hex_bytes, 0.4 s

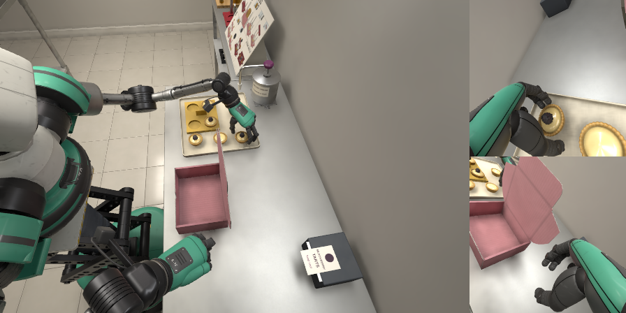R -82 565 119, -1 100 9, 77 -5 63, 38, tips 15 20 124, 24 73 125, 6 74 125, -10 40 66, -22 39 60. L 48 714 599, 1 100 1, -82 0 57, 65, tips 15 -7 125, 24 -86 126, 6 -87 125, -10 -40 66, -22 -39 59. Base. Camera 740, 2 82 57, 100 -3 0

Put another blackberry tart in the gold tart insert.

80080080080080080099C8008008008008008008008008008008008008008008008008008008008008008C680576E80180188B800800887801800800800800800800800800800
